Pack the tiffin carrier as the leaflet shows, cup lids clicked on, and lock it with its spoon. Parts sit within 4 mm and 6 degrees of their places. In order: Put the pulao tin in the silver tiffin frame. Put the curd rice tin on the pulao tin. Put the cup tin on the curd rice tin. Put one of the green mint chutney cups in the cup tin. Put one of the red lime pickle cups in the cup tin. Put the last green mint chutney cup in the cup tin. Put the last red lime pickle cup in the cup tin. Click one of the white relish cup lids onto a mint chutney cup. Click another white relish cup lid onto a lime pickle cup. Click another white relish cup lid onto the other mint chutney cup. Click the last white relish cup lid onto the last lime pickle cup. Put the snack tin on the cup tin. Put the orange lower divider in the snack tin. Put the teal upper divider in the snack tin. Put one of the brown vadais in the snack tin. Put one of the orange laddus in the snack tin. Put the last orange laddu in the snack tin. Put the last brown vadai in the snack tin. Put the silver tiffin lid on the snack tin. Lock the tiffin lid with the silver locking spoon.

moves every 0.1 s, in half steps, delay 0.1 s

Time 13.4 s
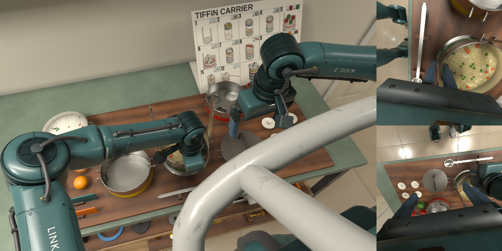C557 R538628332500600500406500466110e612585331 L498673327500600502477498597018e440587288

L481450494503500500500
L457452482503498500500
L430464473504498501500e439468454
L405480470506498500518e425474439
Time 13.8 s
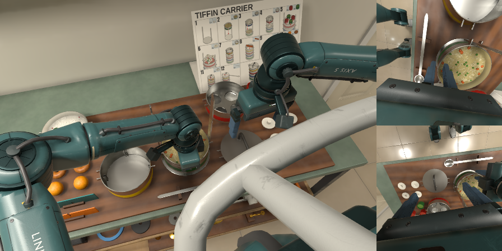C557 R538628332500600500406500466110e612585331 L491663325500600504476496597018e431580282

L393492477
L386498490503500500500
L387502507
L389504520499500501500e460506452
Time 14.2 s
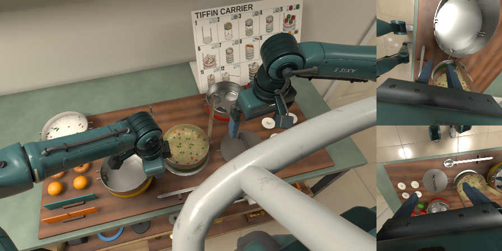C557 R538628332500600500406500466110e612585331 L468661321500600507475493597036e416580267

L389504528e472506463
L388502533497500500500e478512471
L391504533496500502500e485516484
L390504537e491516492
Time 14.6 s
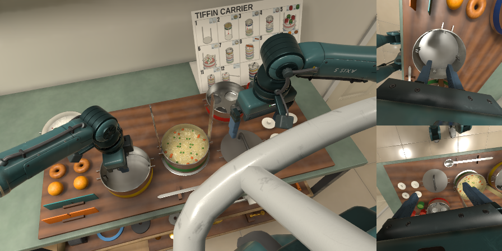C557 R538628332500600500406500466110e612585331 L444662327501600505475495597036e411583261

L390504537497502500500e497514500
L392504537497502500500
L394504538
L399508535497500503500
